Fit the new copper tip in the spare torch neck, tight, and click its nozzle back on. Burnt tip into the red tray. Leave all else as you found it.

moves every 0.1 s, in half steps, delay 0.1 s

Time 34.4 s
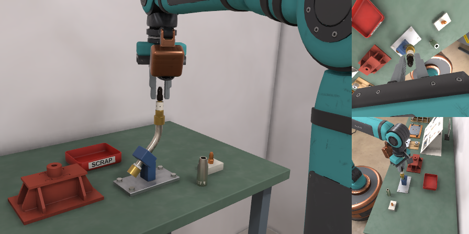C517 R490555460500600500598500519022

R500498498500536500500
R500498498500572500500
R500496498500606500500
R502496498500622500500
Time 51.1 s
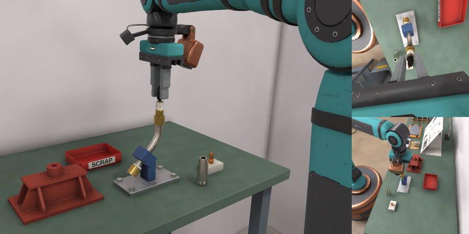C517 R490554460500600500435500576013

hold
R501496498500494500500
R501496498500464500500
R501496498500428500500
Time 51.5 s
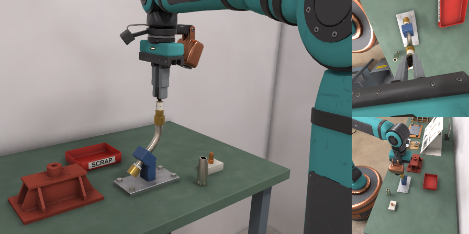C517 R490554460500600500430500572013

R501496499500394500500
R502496499500378500500
R501496497500370500500
R501496498500368500500
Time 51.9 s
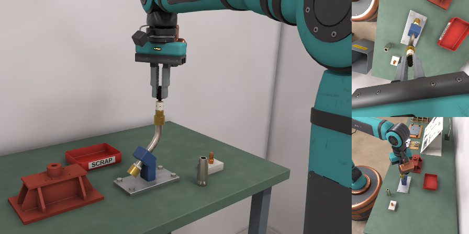C517 R490554460500600500400500509013

R502496498500366500500
R502496498500366500500
R501496498500366500500
R501496498500366500500
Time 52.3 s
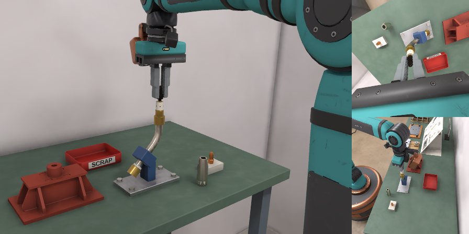C517 R490554460500600500427500432013

R501496499500366500500
R502496499500368500500
R501496497500368500500
R502496498500366500500
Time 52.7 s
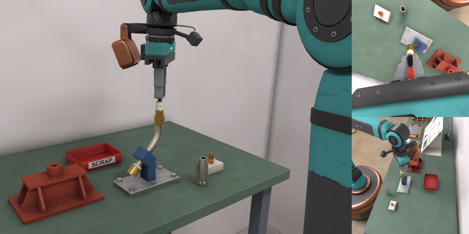C517 R490554460500600500501500400013

R502496498500366500500
R502496498500366500500
R501496498500366500500
R501496498500368500500
